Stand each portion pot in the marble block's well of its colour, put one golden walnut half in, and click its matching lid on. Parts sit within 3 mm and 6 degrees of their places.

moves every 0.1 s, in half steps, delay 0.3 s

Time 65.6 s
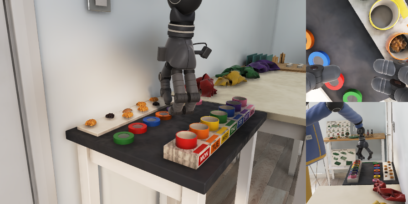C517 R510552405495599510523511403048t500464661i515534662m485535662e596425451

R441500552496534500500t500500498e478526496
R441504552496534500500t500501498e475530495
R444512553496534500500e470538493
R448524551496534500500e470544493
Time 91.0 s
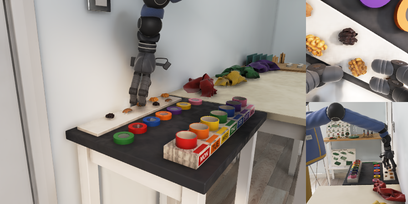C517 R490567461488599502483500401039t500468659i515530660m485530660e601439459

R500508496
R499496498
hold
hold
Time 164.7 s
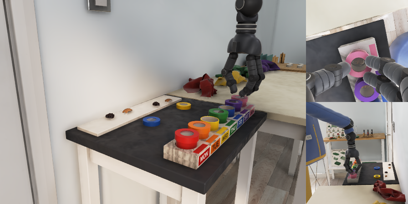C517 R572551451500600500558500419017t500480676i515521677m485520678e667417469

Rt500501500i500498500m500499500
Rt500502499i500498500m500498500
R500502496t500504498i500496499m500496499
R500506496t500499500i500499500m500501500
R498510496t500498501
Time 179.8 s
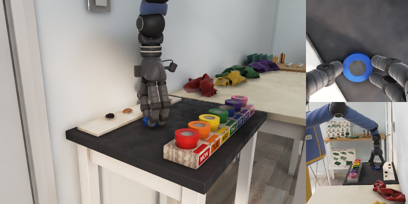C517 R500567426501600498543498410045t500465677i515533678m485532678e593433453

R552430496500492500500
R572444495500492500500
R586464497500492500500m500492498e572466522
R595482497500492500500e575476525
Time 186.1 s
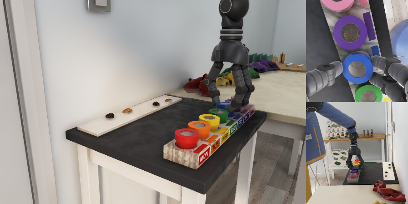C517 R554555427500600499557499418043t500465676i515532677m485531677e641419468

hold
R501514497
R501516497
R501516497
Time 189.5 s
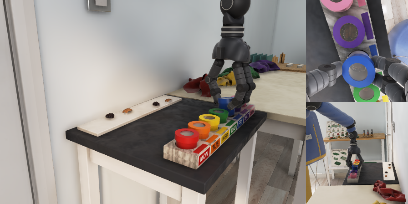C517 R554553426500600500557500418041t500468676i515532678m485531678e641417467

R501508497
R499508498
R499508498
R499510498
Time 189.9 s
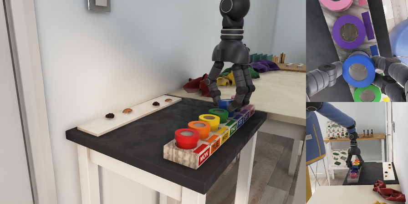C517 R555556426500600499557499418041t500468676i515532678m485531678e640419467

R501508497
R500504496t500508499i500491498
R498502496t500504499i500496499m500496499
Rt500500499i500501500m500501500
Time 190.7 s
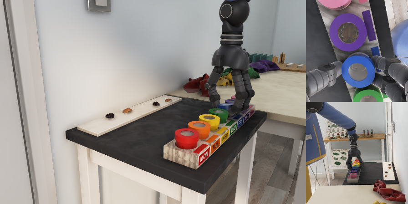C517 R554558426500600500557500418043t500467676i515532678m485531677e639421468

hold
Rm500505500
Rt500497500
Rt500498501
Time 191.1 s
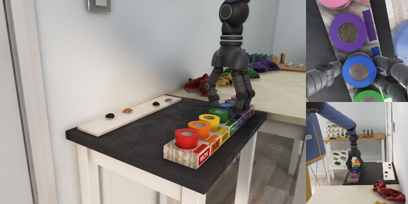C517 R554559426500600499557500418054t500461676i515539678m485537678e639421468

Rm500501501
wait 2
R501482497
R501470497
R501468497
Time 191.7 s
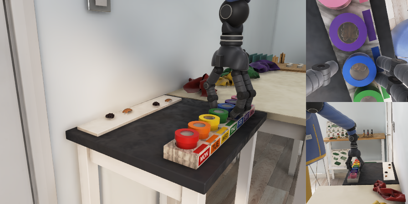C517 R554559426500600499557500418062t500457677i515541678m485541678e639421468

R499474498t500505500i500496501m500495500e508484494
R499478498t500512500i500488501m500488500
R501484497t500513500i500488500m500487500
Rt500513500i500487500m500487500
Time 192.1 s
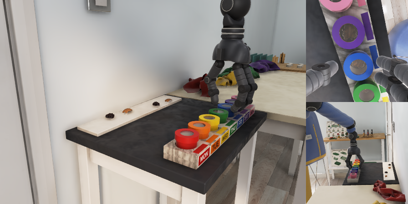C517 R555553426500600500557500418060t500458677i515541678m485541678e641417467

R501496497t500513500i500487500m500488500
Rt500504499i500496499m500497499
Rt500503500i500497500m500497500
Rt500501500i500499500m500499500
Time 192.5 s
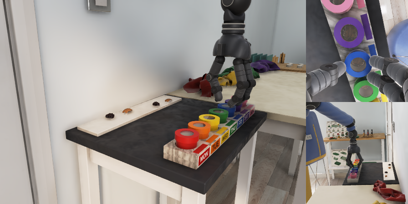C517 R555551426500600499557500418029t500474677i515526679m485525679e642416466

Rt500506499i500495499m500495499
Rt500503500i500496500m500496500
Rt500502500i500499500m500498500
Rt500505498i500496499m500496499
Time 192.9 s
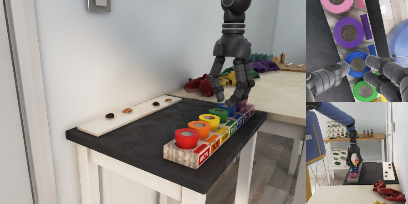C517 R555551426500600499557500418021t500478677i515522678m485522678e642416466

Rt500501500i500499500m500499500
Rt500504499i500496499m500496499
Rt500499501i500499500m500499500
Rt500502500i500498500m500498500
R499502498t500498501i500501501m500501501
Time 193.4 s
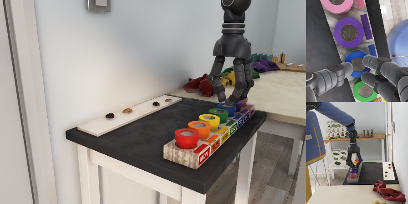C517 R555551426500600499557500418011t500483676i515517677m485517677e642416466

R499506498t500502500i500499500m500499500
R499510498t500499500i500500501m500501500
R499512498t500499500
R501516497
R501520497t500498501m500500501
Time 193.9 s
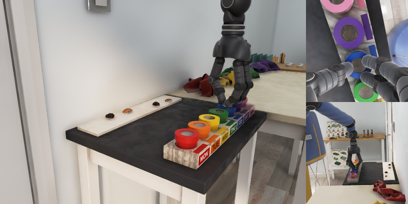C517 R555553426500600500557500418011t500483676i515517678m485517678e642417467

R500520500
R500520500t500500501i500499500
Rt500503499i500497499m500498499
hold
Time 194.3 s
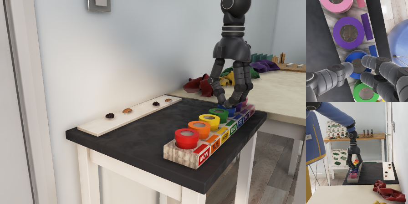C517 R555553426500600500557500418011t500482676i515517678m485517677e641418467

R501518497t500503499
R501504497t500504499i500495499m500496499
R503490496t500505498m500495499
R502478495t500496501i500505501m500505501
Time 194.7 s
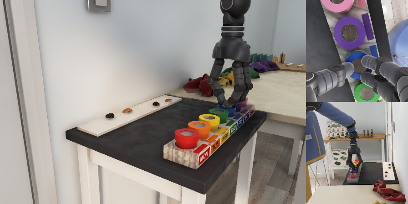C517 R555553427500600500557500418010t500484675i515516677m485516677e641418467

R502472495t500478502i500521502m500521502e509482495
R500472496t500469503i500524502m500529502e508482494
R499472498t500473501i500524501m500524501e509486495
R497468499t500485500i500517500m500515500e511486495
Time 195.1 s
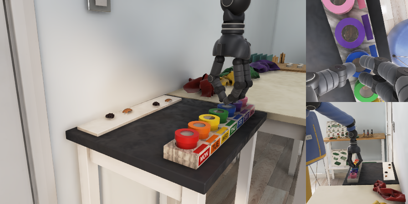C517 R555550426500600499557500418018t500480675i515520677m485520677e643415466

R497462499e512482494
R496452500e513478491
R494446501e514472488
R490446503
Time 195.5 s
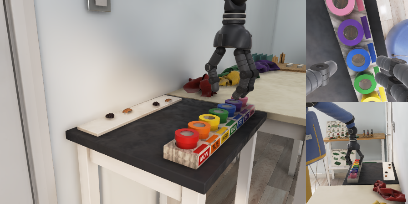C517 R555543427500600500557500418068t500453677i515544678m485544678e645411464

R488444506
R483450511
R478456514
R475468513
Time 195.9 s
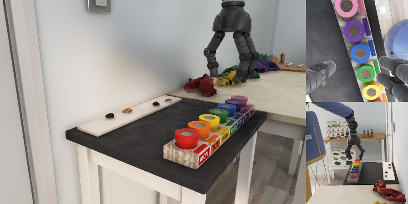C517 R552530428500600500557500418069t500453676i515545678m485545678e648404461

R473478514
R479488511e488494495
R485494510
R493496504
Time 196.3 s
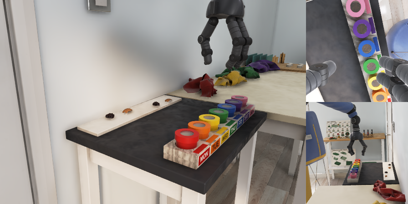C517 R548524431500600499557499418069t500453676i515545678m485545678e646401459

hold
hold
hold
hold
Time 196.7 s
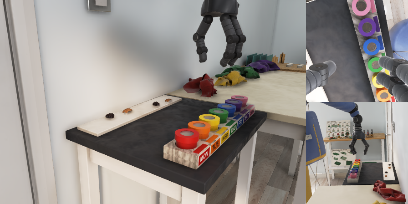C517 R546523433500600499557499418069t500453676i515545678m485545678e645400458

hold
hold
hold
hold
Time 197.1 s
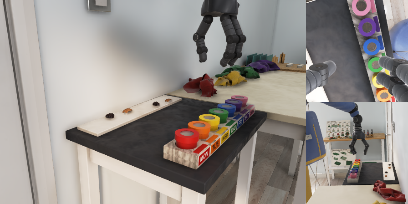C517 R546523433500600499557500418069t500453676i515545678m485545678e645400458

hold
hold
hold
hold
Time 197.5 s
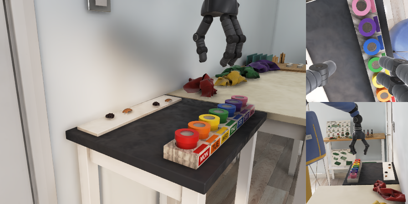C517 R546523433500600499557500418069t500453676i515545678m485545678e645400458

done
